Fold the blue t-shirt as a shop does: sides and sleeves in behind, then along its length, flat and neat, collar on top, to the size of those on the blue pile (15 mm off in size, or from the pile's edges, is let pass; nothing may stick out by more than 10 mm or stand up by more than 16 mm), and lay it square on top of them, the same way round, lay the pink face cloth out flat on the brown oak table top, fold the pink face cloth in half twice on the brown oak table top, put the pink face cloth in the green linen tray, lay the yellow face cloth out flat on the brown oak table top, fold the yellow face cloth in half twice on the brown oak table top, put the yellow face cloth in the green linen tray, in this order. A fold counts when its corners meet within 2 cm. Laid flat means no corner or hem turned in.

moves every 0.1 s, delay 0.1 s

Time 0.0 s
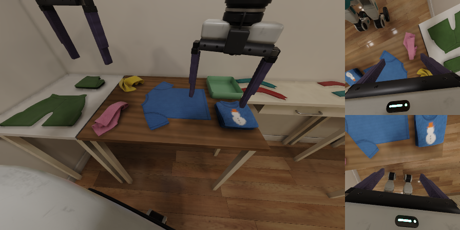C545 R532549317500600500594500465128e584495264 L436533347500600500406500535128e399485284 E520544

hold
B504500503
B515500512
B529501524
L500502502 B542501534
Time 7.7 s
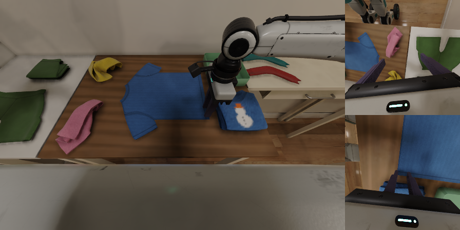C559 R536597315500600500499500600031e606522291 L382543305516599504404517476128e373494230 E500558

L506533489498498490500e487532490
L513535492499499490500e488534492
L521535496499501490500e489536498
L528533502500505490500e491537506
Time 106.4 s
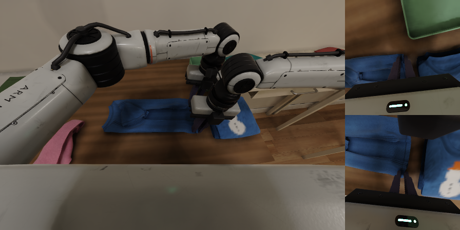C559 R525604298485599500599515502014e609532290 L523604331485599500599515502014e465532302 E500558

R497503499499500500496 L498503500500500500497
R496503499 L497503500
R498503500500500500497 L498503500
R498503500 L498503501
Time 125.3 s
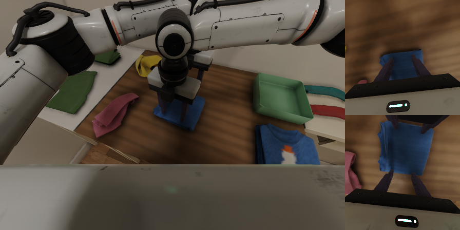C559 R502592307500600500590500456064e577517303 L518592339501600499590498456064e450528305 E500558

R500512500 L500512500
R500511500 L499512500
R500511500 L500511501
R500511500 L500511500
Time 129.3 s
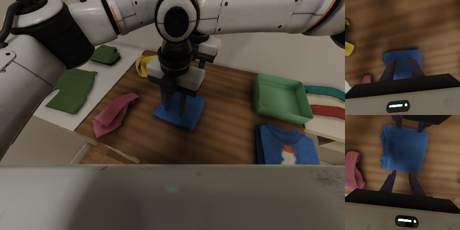C559 R503584306500600500590500456045e578514302 L519583339500600500590500456045e452523305 E500558

B500500495
B500500481
L501500500 B500500464
L502500499 B500500450
R501500500 B500500445
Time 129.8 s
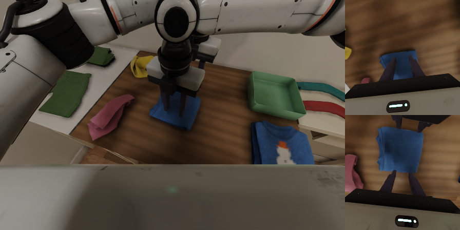C559 R503584306500600500590500456045e578514302 L519583339500600500590500456045e452523305 E500558

R501500500 B500500449
B500500461
B500500479
R499500500
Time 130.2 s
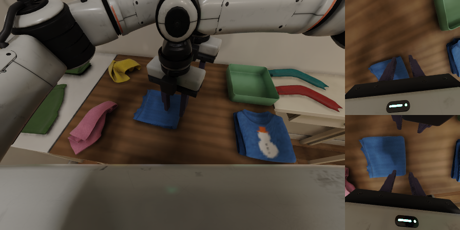C559 R503584306500600500590500456045e578514302 L519583339500600500590500456045e452523305 E500558

R498500500 L498500501
hold
hold
R500501500 L499501500
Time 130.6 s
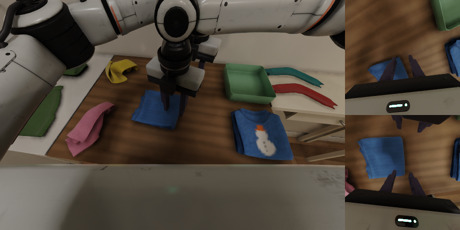C559 R503584306500600500590500456045e578514302 L518583339500600500590500456045e452523305 E500558

R499504498501497502500 L495504498501497502500
R499508496501494504497 L491508496502494504497
R499510496502493505500 L490510495502493505500
R498510496502493505500 L489510495501493505500
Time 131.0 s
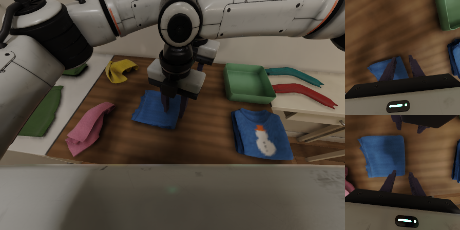C559 R502586305496600501592504461045e580516302 L516586338496600502592504461045e450524305 E500558

R498509495502493505500 L489510494501493505500
R498509495501492505500 L489510494502493505500
R499510496501493505500 L489510495502493505500
R498509496502494505500 L490509496501493504500
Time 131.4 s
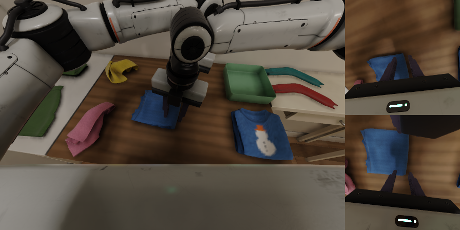C559 R501590303488599503595512472042e585520301 L511590335488599504595512472042e449525305 E500558

R499505497501496503497 L494505497500496503500
L498502498500499501500
hold
L500500500
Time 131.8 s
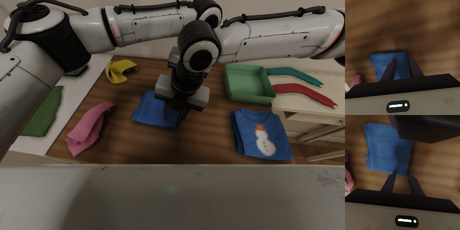C559 R501592302485599504596516477042e587522301 L509592334485599504596516477042e449526305 E500558

hold
hold
hold
R500505500 L500505500
R500510500 L500509500
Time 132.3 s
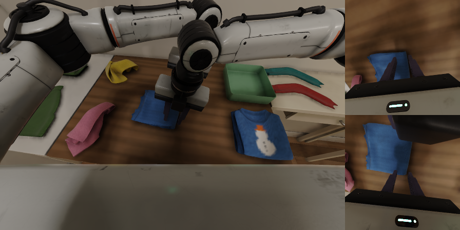C559 R501592303485599504596516477039e587522301 L509592334485599504596515477042e449526306 E500558

R500512499 L500512500
R500511500 L500511501
R500511500 L500511500
R500511500 L500511500
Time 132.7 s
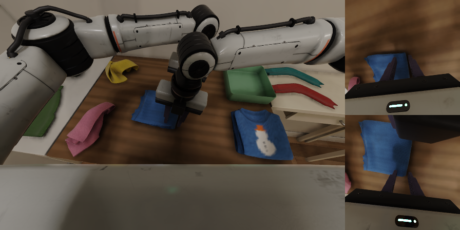C559 R501597302485599504596516477039e586525301 L509597334485599504596515477042e449529306 E500558

R500511500 L500512500
R500511500 L500510500
L500506500
R500502500
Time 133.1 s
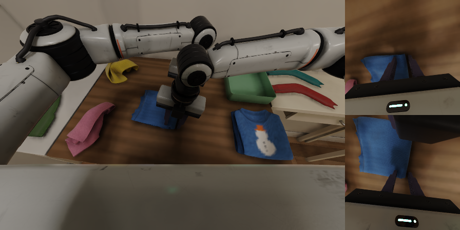C559 R501602302485599504596516477039e586527302 L509602334485599504596516477042e449531306 E500558

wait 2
R500501500 L500501500
R500502500 L500502500
R500503500 L500503500
R499504500
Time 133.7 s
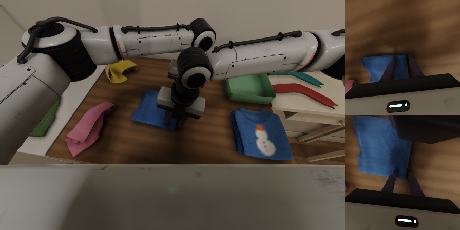C559 R501602302485599504596516477039e586527302 L509602334485599504596516477042e449531306 E500558

R499504500
R500504500 L500502500
hold
R500504500 L499502501
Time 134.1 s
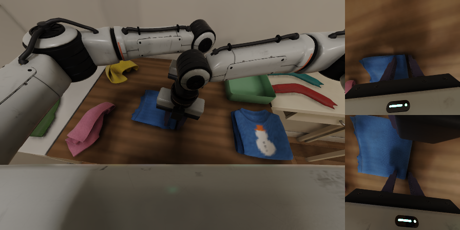C559 R501603303484599504596516477039e586528302 L509603334485599504596516477042e449532306 E500558

L499502501
hold
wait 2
R500504500500500500496 L500501500500500500493
R499503500 L499501501
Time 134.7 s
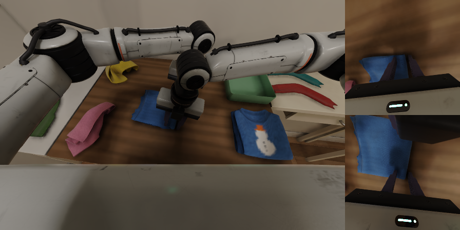C559 R501603303485599504596516477039e586528302 L509603334485599504596516477042e449532306 E500558

R498503500500500500491 L498501501500500500488
R497503500 L497501501
R497503501500500500485 L498502501500500500492
R498503500 L498502501
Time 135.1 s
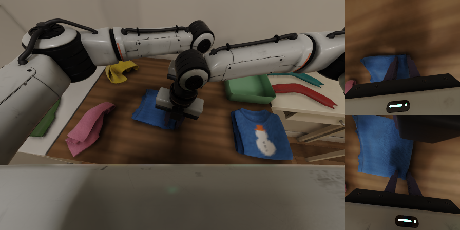C559 R500603303484599504596516477026e585528302 L508603335484599504596516477023e448532306 E500558

R499504500499500500491 L498503500500500499495
R499504500 L498503501
R499504500499500499495 L498503501499500500494
R498504500 L498503501
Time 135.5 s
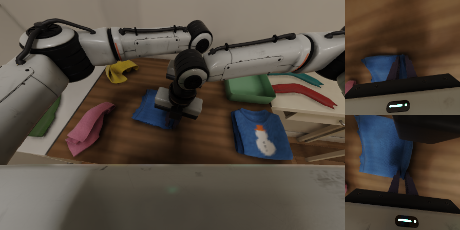C559 R499603303484599504596516477015e584528303 L507603335484599504596516477014e447532306 E500558

R498504500500500499493 L498503500500500500495
R498504500 L497503500
R499504500499499500497 L497503501500500499494
R498504500 L497503501499500499494
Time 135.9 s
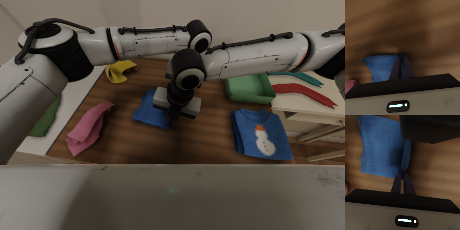C559 R498603304484599505596516477007e583528303 L506603335485599504596516477008e446532306 E500558

L497503501
R498503499 L497503501500500500500
R497503499 L497503501
hold
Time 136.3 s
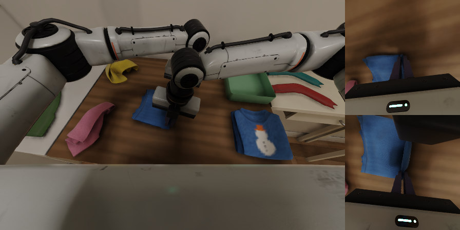C559 R498603304484599504596516477007e583528303 L506603335485599504596515477008e445532306 E500558

hold
hold
hold
R500504500
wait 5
R499502499 L498502501
R499495499 L497495501
R498487500499500499500 L497487501500500501500
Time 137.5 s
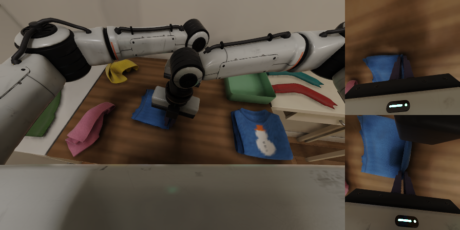C559 R497602303484599504596516477007e583528303 L505602335485599504596515477008e445532306 E500558

R498482500 L497481501
R498480500 L497480501
R497480501499501499500 L496480502
R496481501 L497481501499500499500
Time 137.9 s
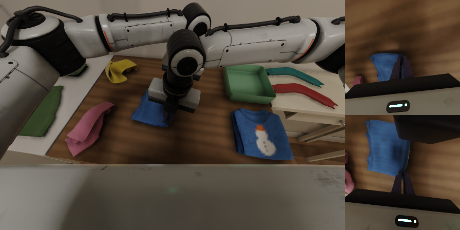C559 R496593304486599503596515476007e581523303 L503593335485599504596516477008e444527306 E500558

R496481500500500498500 L496481501499500498500
R496481501500500498500 L496481501500500498500
R495481501499500498500 L495481501500500498500
R495481501499500498500 L494481502499500498500
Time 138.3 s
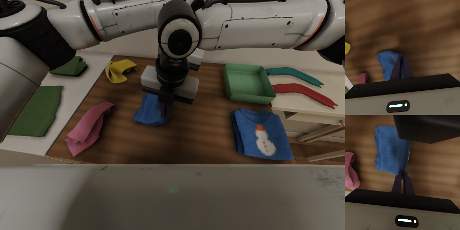C559 R495586304488599503596512476007e578520303 L502586336487599503596513477008e441525306 E500558

R494482501499500498500 L494481502499500498500
R494482502499500497500 L494482502499500498500e492489498
R493482502e487486499 L494482501499501498500
R493482501500500498500 L493482501500500498500
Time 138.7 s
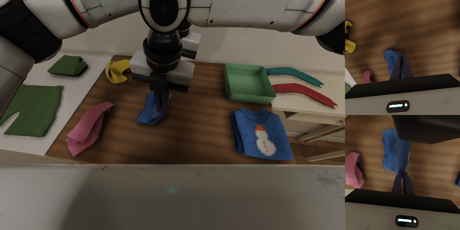C559 R492577305492600501597508476007e573515303 L499577337491600502597510477008e438520305 E500558

R493482501500500497500 L493482502500500497500
R492482502499500498500 L493483502499500497500
R491483502499500498500 L491483502499500498500e492488497
R491483502500500498500 L490483502499500498500e490482495
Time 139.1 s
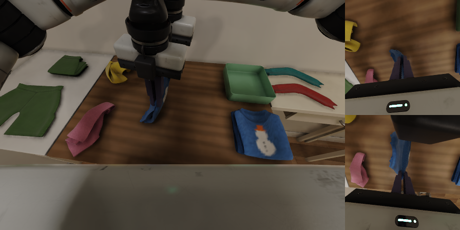C559 R489570305495600500597505476007e568510303 L496570337495600501597505476008e434517304 E500558

R490483502500500498500 L490482502
R491483503499500497500 L491482503500500498500
R493483502 L493482502500500497500
R494482501500500498500 L494483501499500498500
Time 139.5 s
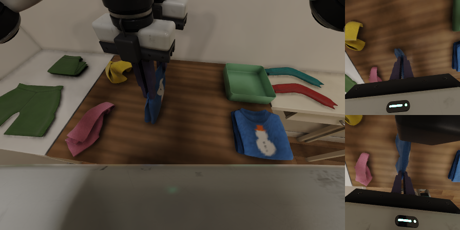C559 R485562306499600499597501476007e560506301 L492562338498600501597502477008e430511303 E500558

R496481500 L497482501499500499500e500487496
R498481501 L499481501e502481494
R499480501 L500480500e503482494
R500482500 L500482500e504489496
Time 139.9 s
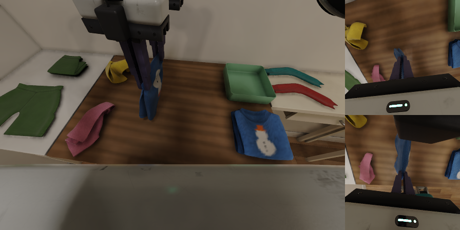C559 R483552307500600500597500476007e556501299 L490552339499600500597501477008e429504300 E500558

R500489500 L499489500
L499496500
R500500500
hold
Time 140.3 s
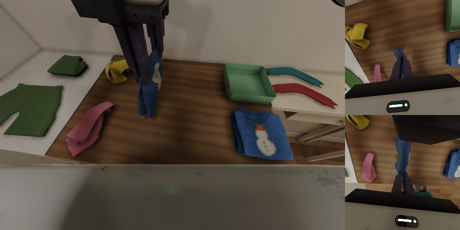C559 R483549307500600500597500476007e555499299 L490549338499600500597501477008e430503300 E500558

hold
hold
hold
hold
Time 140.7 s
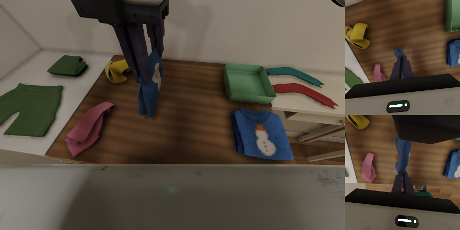C559 R483549307500600500597500476007e555499299 L490549339499600500597501477008e430503300 E500558

hold
hold
hold
hold
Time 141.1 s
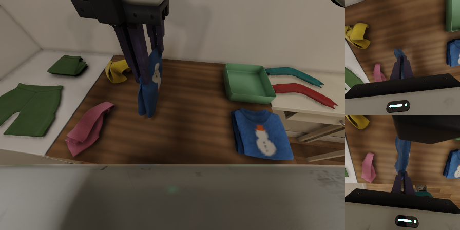C559 R483549307500600500597500476007e555499299 L490549339499600500597501477008e430503300 E500558

hold
hold
hold
hold
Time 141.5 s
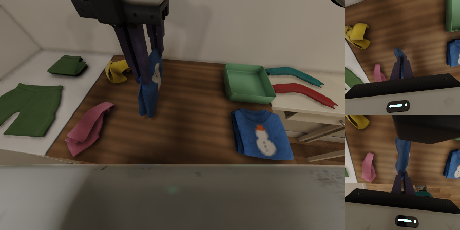C559 R483549307500600500597500476007e555499299 L490549339499600500597501477008e430503300 E500558

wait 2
B498500495
B494500485
B489500473
L502499499 B485501461
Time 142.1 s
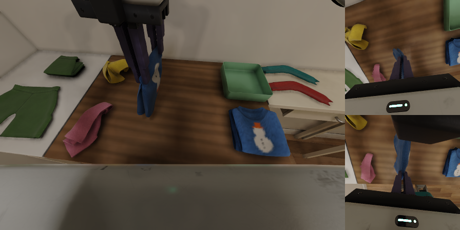C559 R483549307500600500597500476007e555499300 L490549339499600500597500477008e429503299 E500558

B481501450
L501500500500501500500 B477501441
R501499499 L501500500 B474501434
R501499499 B473502429
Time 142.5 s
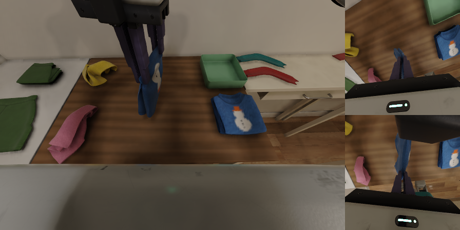C559 R483549307500600500597500476007e556499298 L491549339499600499597501476007e430503300 E500558

B472502426
L500500500 B471502425
B471502426
B473502430
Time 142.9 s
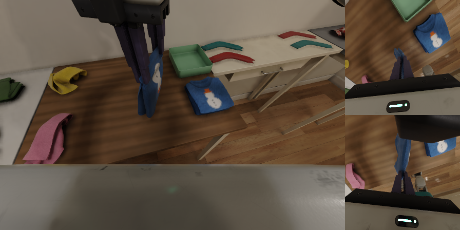C559 R483549307500600500597500476007e553499302 L491549339499600499597501476007e428503299 E500558

B475502435
B478501443
B482501452
B486501462
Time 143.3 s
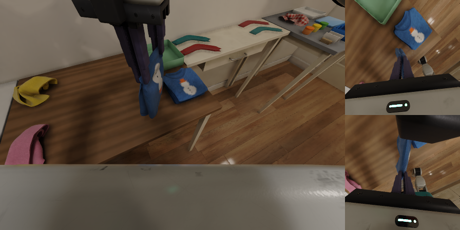C559 R483549307500600500597500476007e556499299 L491549339499600500597501476007e430503300 E500558

L499500501 B490500474
L498500501 B495500486
R499500500
L499501501500500499500
